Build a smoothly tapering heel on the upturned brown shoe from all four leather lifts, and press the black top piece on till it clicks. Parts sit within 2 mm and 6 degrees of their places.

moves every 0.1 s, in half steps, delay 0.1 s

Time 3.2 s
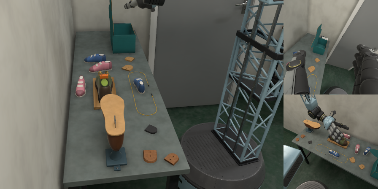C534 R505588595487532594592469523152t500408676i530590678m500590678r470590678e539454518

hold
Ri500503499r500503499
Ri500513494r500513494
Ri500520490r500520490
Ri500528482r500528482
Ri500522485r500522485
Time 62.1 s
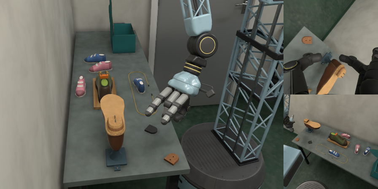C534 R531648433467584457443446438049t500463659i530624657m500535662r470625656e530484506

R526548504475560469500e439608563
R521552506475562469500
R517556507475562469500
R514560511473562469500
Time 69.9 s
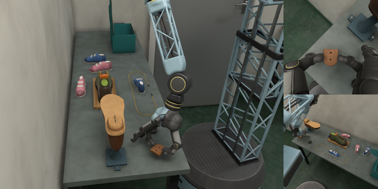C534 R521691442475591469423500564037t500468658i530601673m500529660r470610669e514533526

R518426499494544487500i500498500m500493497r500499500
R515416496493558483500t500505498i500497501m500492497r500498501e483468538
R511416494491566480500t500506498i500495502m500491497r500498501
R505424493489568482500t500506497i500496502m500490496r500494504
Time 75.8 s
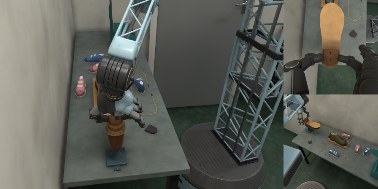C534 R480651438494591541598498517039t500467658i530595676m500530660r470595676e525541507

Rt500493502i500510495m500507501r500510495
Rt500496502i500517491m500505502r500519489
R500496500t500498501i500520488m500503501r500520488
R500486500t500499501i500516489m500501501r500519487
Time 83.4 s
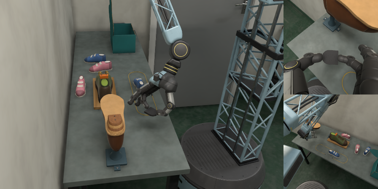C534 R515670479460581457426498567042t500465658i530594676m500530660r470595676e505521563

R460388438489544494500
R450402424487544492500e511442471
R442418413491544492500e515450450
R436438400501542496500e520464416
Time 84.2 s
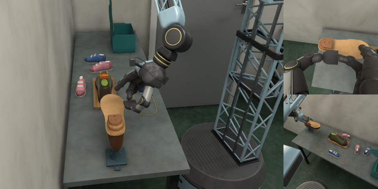C534 R492640445445582484476503597042t500465658i530594676m500530660r470595676e511500538

R480512472504508503500
R490512490502504502500
R496510497
hold
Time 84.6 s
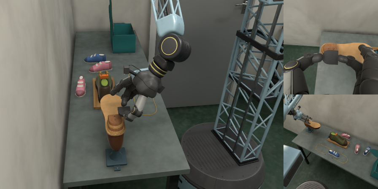C534 R488642440443581490481499598042t500465658i530594676m500530660r470595676e514504528

R500502500
R500500500
hold
hold
hold
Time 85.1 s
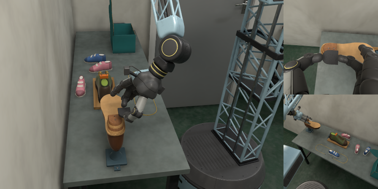C534 R488643439442581489481499598042t500465658i530594676m500530660r470595676e514505527

hold
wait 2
R486500498
R472502495
R461506493500502498500
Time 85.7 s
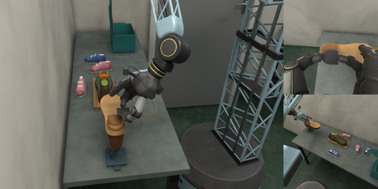C534 R487643439442581489481500598042t500465658i530594676m500530660r470595676e514505527

R461510493
R472514495
R490518498
R500518500
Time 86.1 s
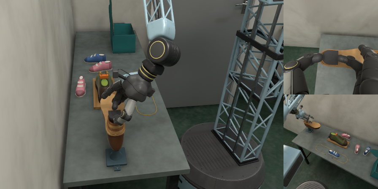C534 R480645438443582490482499598042t500465658i530594676m500530660r470595676e514507527

R502514500
R500508502
hold
hold
R498508502t500511495i500504498m500484494r500504499
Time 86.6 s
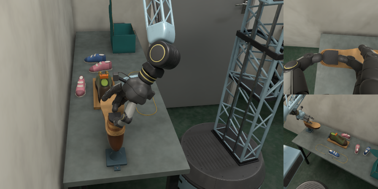C534 R480648438443581490482500598042t500464658i530594676m500530660r470595676e514509526

R496514501t500517492m500475488
R494520501t500518492i500502499m500473487r500501499
R494526501i500499501r500498501
R492530501t500517493m500471486
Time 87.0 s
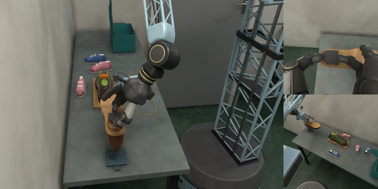C534 R480648438443581490482500598042t500465657i530597675m500531660r470597675e514510526

R490534500i500498501r500498501
hold
hold
R494522501
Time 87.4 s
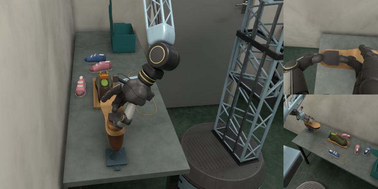C534 R480649437442581489482500598043t500465656i530595676m500531658r470595676e514511526

R498514502
R500506502
R500500502
R500498502
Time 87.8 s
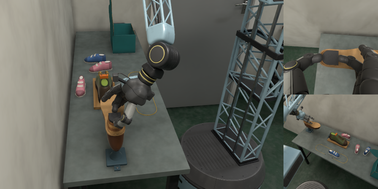C534 R480648438443581490482500598042t500465657i530595676m500530659r470594676e514510526

R500498502
R500498500
R500498500
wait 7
Rt500510496m500484493
Rt500501500m500498500
Rt500499501m500501500
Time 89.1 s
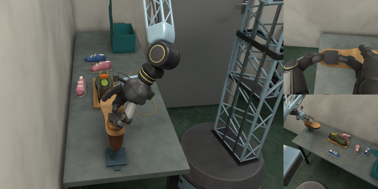C534 R480648438443581490482499598042t500464658i530595676m500529660r470594676e514509526

hold
Rt500499502m500502500
Rt500498503
Rt500495508m500505500
Rt500496507i500514493m500508506r500515492
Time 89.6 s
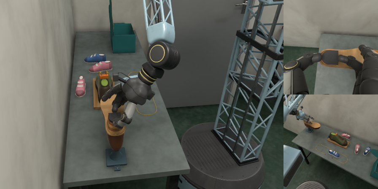C534 R480648438443581490482499598045t500462661i530595676m500531660r470594676e514509526

Rt500498504i500520489r500520489
Rt500500499i500522486r500523486
Ri500516489r500516489
Rt500500499i500511491m500500501r500511491
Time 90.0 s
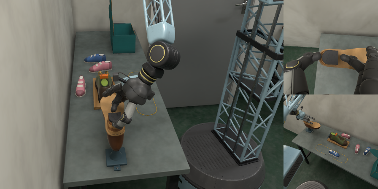C534 R480648438443581490482499598056t500459666i530615665m500539666r470615665e514509526

R500494500i500507494
R500482500r500503497
R500466502i500503497r500505496
R502450502i500503497e497466518
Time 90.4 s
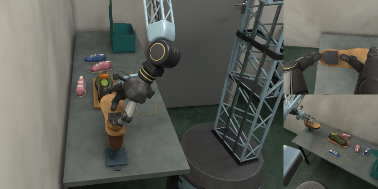C534 R480645438443581490482500598056t500459665i530620661m500539667r470620661e514508526

R507434507497498495500
R512416514490496488500i500503497r500501499
R524410528483494483500i500506495
R538416541475492478500
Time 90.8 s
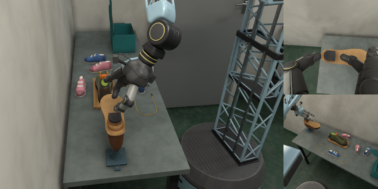C534 R482631440447583485480505598056t500459665i530618663m500539667r470625657e513497534

R552436553476492476500
R561456561479492478500e490462618
R560474555486494485500e492482596
R544488540493496493500e496490560
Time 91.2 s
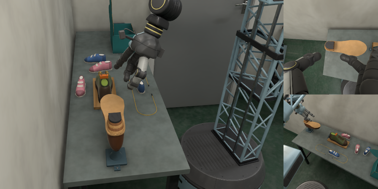C534 R493618450460587469477523595056t500460665i530624658m500539667r470625657e511484557

R527498523497498495500e499494528
R512502510
hold
hold
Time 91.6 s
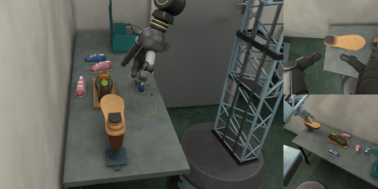C534 R498618455463587467477526594056t500460665i530624657m500539667r470625657e510483565

hold
hold
hold
hold
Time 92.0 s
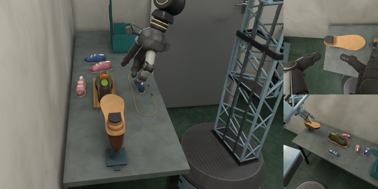C534 R498618455463587467477526594056t500460665i530624657m500539667r470625657e510483566

hold
hold
hold
hold
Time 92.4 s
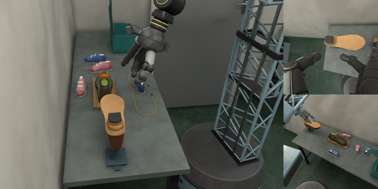C534 R498618455463587467477526594056t500460665i530624657m500539667r470625657e510483565

done
